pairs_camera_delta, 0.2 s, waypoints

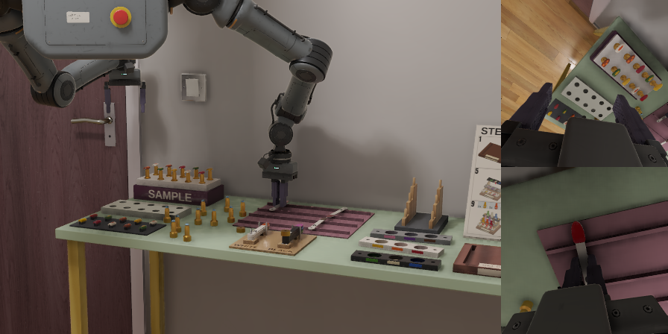R 87 104 2411, 0 98 20, 91 9 -41, 12. L -384 -179 2493, 0 98 19, 99 -2 12, 94. Base. Camera 582, 0 -98 -19

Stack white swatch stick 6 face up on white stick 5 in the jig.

R: position x=+0 y=-1 z=+0 grip=-3 | base forward=+0 left=+0 turn_left=+0.0
